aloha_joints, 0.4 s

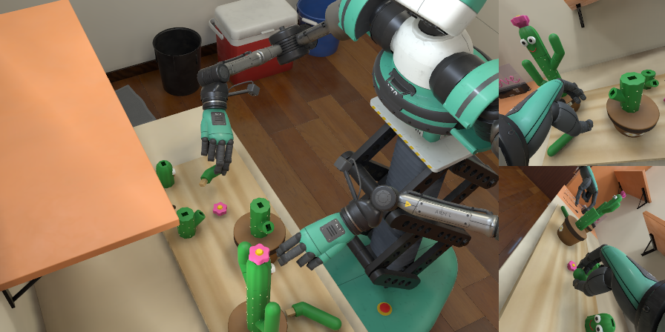R joints 35 40 -26 102 85 -64 -55, 522 -112 99, 26 26 -93, 18 93 31, 20, tips 16 31 125, 21 67 127, 3 65 125, -9 40 66, -21 39 60. L joints 70 82 -74 133 32 -48 90, 500 220 153, 31 -33 -89, -94 -23 -24, 44, tips 16 -17 125, 24 -76 125, 6 -77 125, -10 -40 66, -21 -39 59. Torso joints 241. Base. Camera 883 805 1152, -30 -61 -73, -90 43 0
[1.226, 1.437, -1.297, 2.321, 0.563, -0.842, 1.577, 0.46, 0.016, -0.017, 0.125, 0.024, -0.076, 0.125, 0.006, -0.077, 0.125, -0.010, -0.040, 0.066, -0.021, -0.039, 0.059, 0.616, 0.703, -0.452, 1.786, 1.477, -1.109, -0.962, 0.21, 0.016, 0.031, 0.125, 0.021, 0.067, 0.127, 0.003, 0.065, 0.125, -0.009, 0.040, 0.066, -0.021, 0.039, 0.060, 0.241, 0.000, 0.000, 0.000]

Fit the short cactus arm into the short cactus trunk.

[1.226, 1.438, -1.297, 2.321, 0.563, -0.842, 1.578, 0.47, 0.016, -0.017, 0.125, 0.024, -0.076, 0.125, 0.006, -0.077, 0.125, -0.010, -0.040, 0.066, -0.022, -0.039, 0.059, 0.617, 0.636, -0.437, 1.780, 1.412, -1.035, -0.505, 0.05, 0.015, 0.047, 0.120, 0.021, 0.061, 0.126, 0.004, 0.057, 0.122, -0.009, 0.040, 0.066, -0.021, 0.039, 0.059, 0.241, 0.000, 0.000, 0.000]
